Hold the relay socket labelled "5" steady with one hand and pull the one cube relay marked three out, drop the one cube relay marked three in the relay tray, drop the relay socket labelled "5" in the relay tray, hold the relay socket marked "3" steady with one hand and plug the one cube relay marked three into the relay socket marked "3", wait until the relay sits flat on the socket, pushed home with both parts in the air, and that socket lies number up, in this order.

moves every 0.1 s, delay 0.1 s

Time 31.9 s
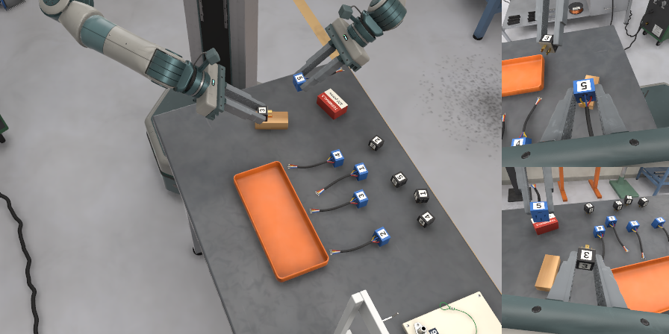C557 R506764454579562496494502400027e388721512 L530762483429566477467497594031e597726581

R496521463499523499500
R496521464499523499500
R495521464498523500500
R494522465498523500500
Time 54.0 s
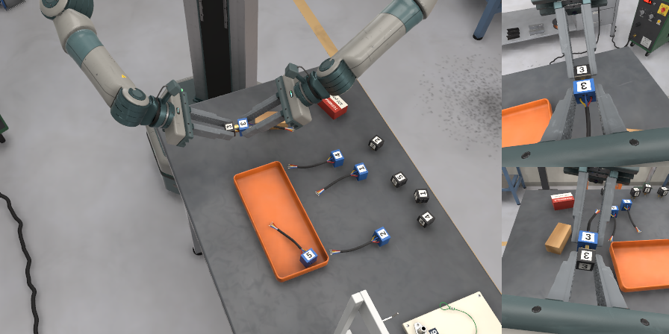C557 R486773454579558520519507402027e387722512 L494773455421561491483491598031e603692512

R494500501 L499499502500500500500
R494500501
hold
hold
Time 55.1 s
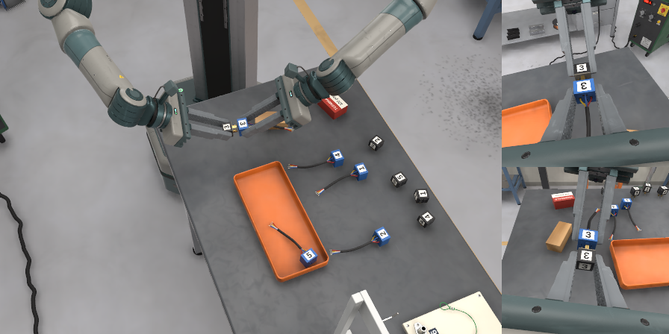C557 R484773453579558519518508402027e386722513 L494773455421561492483491598031e603692512

R503498503
R503498503
R504498503
R504498503500499499500 L498498501
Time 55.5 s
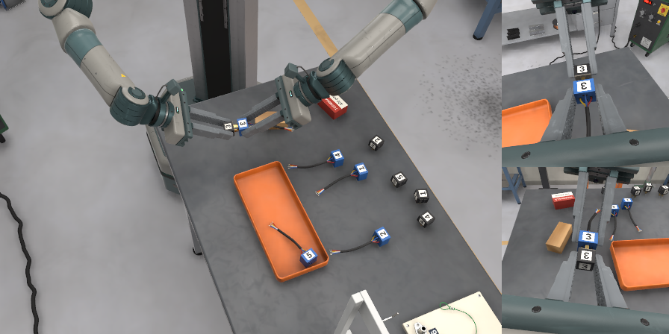C557 R486772454579559520518508402027e387722512 L494773455421561492483491598031e603692512

R505498503 L497498501
L497498501500500501500
hold
hold
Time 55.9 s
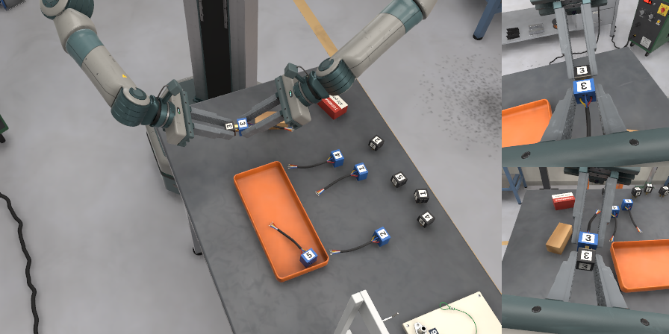C557 R486772454579558520519508402027e388721512 L494773455421561492483491598031e603692512

hold
hold
R508498504500500498500 L495498501
R512497505 L492498500499500501500
R515497507501500497500 L490497500499500502500
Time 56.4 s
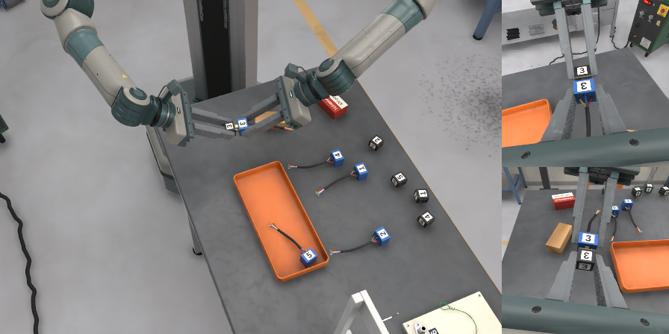C557 R486773454579558520519508402027e388722512 L494773455422561492483491598031e602692512

R517496507501499497500 L489497500
R514498506501497495500 L491497500
R511499505501495493500 L493497501
R510500505501495493500
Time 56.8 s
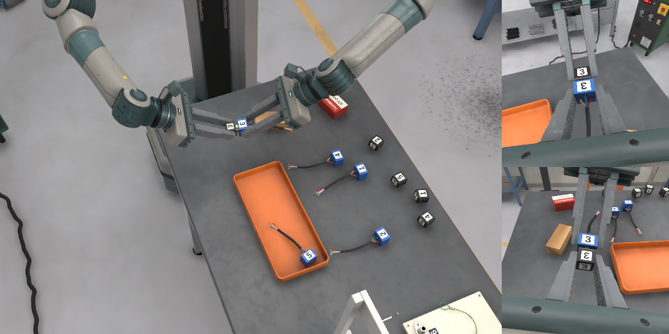C557 R487773454580556522521508403027e390722512 L494773455422562492483491598031e602692512

R510499505500498496500 L493498501
R509498505499504503500
R509497506498508509500
R509497507498508508500 L492497501500499501500
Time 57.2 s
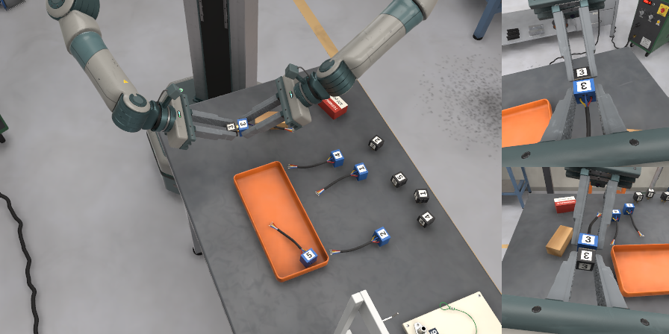C557 R487773454579558520519508402027e388722512 L494773455421561492483491598031e603692512

R509498506499504503500 L492496501500499501500
R510499505501497494500 L493497501
R511500504502491488500
R510500504502492488500
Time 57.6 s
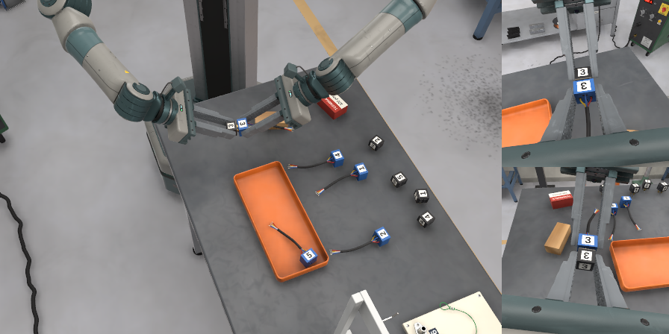C557 R487773454579558520519508402027e389722512 L494773455422562491482491598031e603692512

R510499504501496493500
R509497505499503502500
R508496507498508508500 L492496501
R508497507498508508500
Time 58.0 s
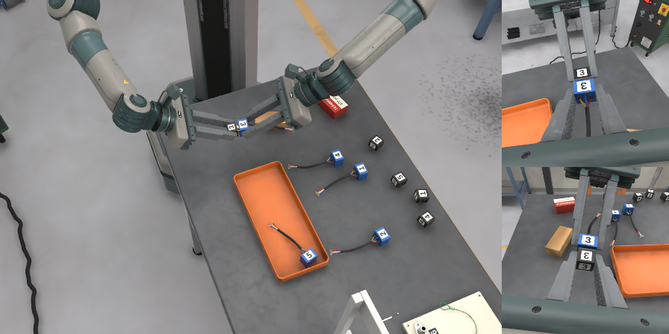C557 R487773454579558520519508402027e388722512 L494773455421561492483491598031e603692512

R509498506499504503500
R510499505501496495500
R511501503502491489500
R510500504502491489500
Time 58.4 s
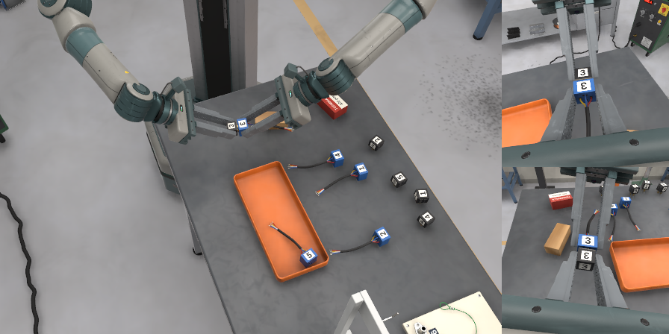C557 R487773454579557520519508402027e389722512 L494773455422562491482491598031e603692512

R510499505501496493500
R509497506499503502500
R508496507498508508500
R508497507498508508500
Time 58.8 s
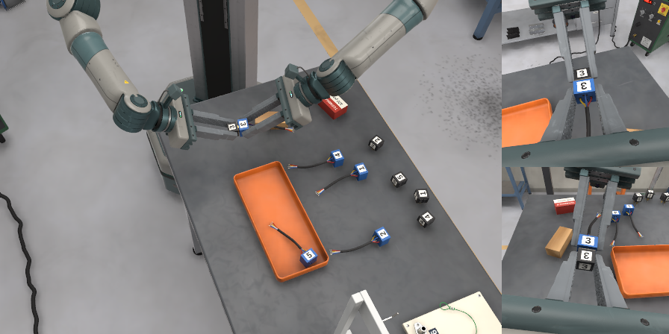C557 R488773454579557520519509402027e389722512 L494773455421561492483491598031e603692512

R509498506499504503500
R509499505500499497500
R510500504501496494500
R509499504501496494500
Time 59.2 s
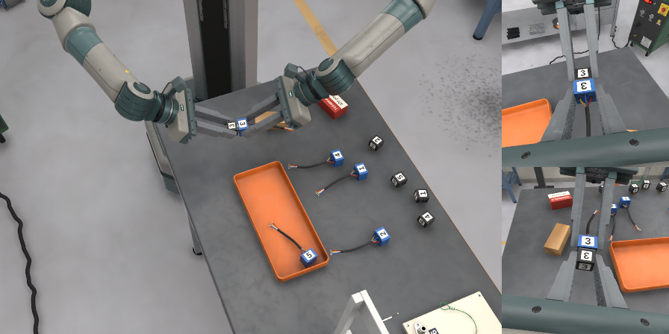C557 R488773454579559518516508402027e387722512 L494773455422562491482491598031e603692512

hold
hold
hold
R508498506500499498500
hold
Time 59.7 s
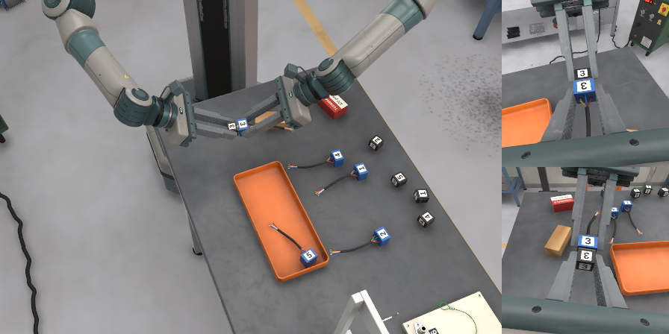C557 R488773454580557520518508402027e388722512 L494773455422562491482491598031e603692512

R510499505500498497500 L492497500
R512499506501496495500 L490496500499500503500
R514499506501495494500
hold
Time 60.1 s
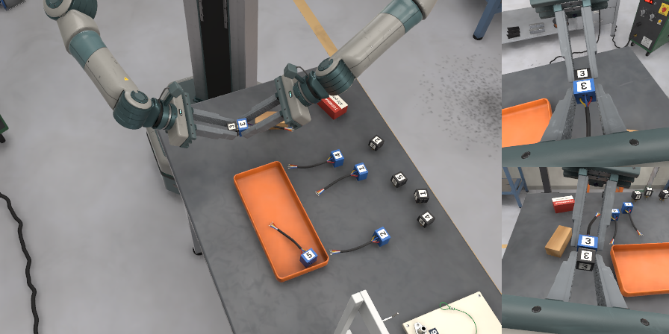C557 R488773454581555522521508403027e391722512 L494773455422562491482491598031e602692512

R514498507500500500500
R513497508499505505500
R512497508498507507500
hold
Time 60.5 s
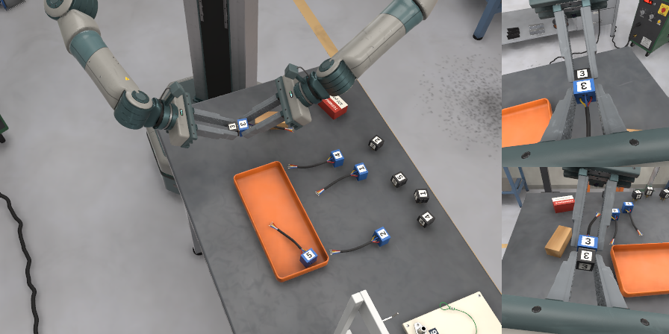C557 R488773454578559519517508402027e388721512 L494773455421561492483491598031e603692512

R513498507500500498500 L489496500
R514500506501494492500
R515500505502493490500
hold
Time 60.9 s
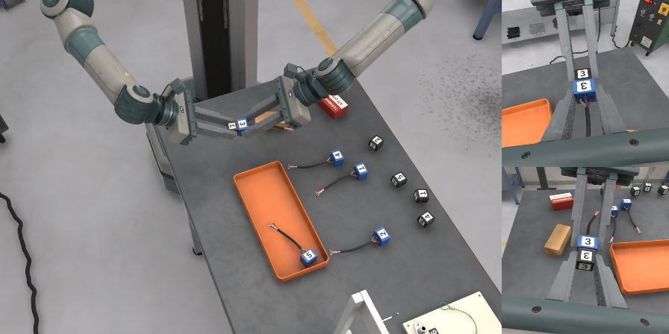C557 R488773454580556521520508402027e390722512 L494773455422562491482491598031e602692512

R514498507500499497500
R513497508499503502500
R512497508499504504500
hold
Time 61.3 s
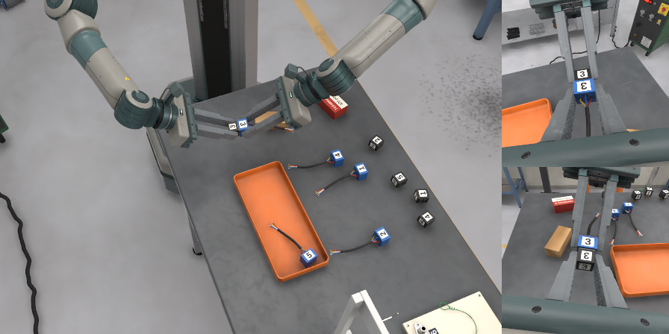C557 R488773454579558519518508402027e388722512 L494773455422561492483491598031e602692512

R513498507500500499500
R514500506501497495500
R514499506501496493500
hold
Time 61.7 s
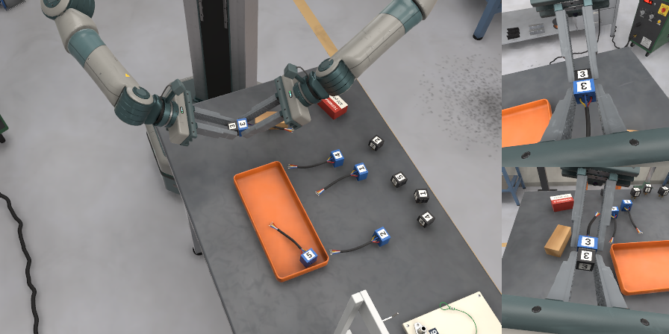C557 R488773454580557521519509402027e389722512 L494773455422562491482491598031e602692512

R513498507500498497500
R512498507499500499500
R512498507499500500500 L490496501
R512498507
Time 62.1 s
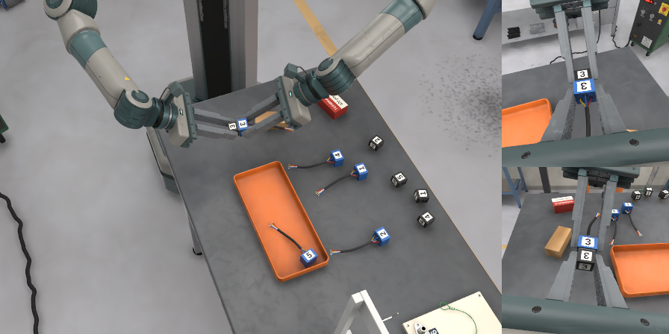C557 R488773454580556520519508402027e389722512 L493773455422561491482491598031e602692512

L491496500
R513498506500500499500
hold
hold
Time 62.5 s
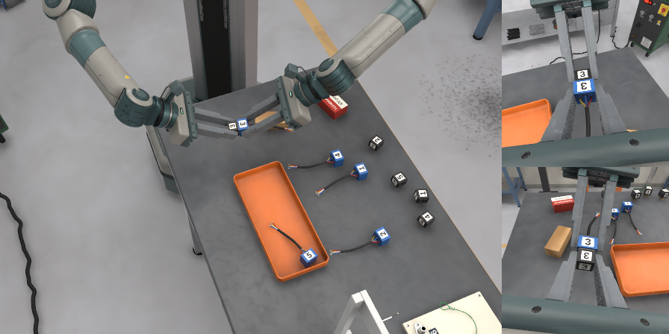C557 R488773454580557520519508402027e389722512 L494773455421561491483491598031e603692512

hold
R514497507500499498500 L489496500
R515496507 L488496500499499503500
R510496505 L492497501499499502500
R504498504500499500500 L497498502500499501500
R500499502 L499499502500500500500
